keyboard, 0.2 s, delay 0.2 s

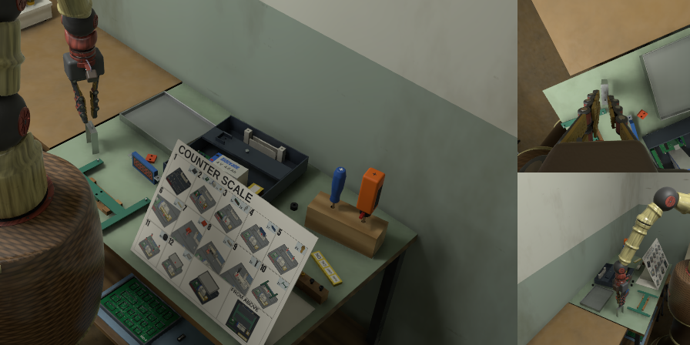R -357 1243 1618, 0 100 0, 89 0 45, 16. Base. Camera 1367, 5 66 75, 100 -8 0

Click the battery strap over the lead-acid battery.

> d2 f11
